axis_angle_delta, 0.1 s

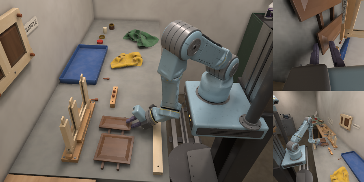R 447 194 16, 79 -6 -61, 61 -5 79, 26. Base. Camera 408 843 745, 3 -77 -63, -100 -6 2

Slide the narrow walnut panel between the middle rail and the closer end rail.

position: 0.6 -0.1 0.1; rotation: 0.00 0.76 -0.65 0.1
base: 0.0 0.0 0.0
